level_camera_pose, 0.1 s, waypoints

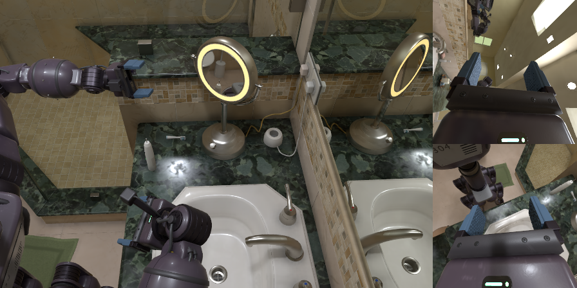R -176 741 386, -73 59 34, 26 -22 94, 84. L -214 722 851, 95 -22 -23, -17 -96 23, 83. Camera 1087, 1 77 64, 100 -1 0
R456685346427559534526478594084 L447681463595478477483404523083

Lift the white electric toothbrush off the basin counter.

R463687357423545546543482589080 L441697460593484468475406476080
